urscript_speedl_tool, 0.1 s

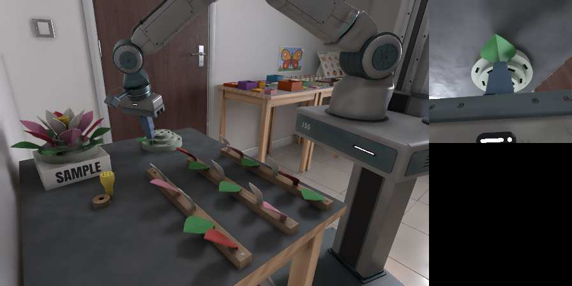R -184 245 680, 11 97 23, -91 0 41, 0. Base. Camera 1080, 1 37 93, 100 -2 0

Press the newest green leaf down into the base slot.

speedl(in_tool([-0.001, 0.009, 0.034, 0.00, 0.00, 0.00]), a=5)
rq_move(255)
set_base([0.000, 0.000, 0.00])
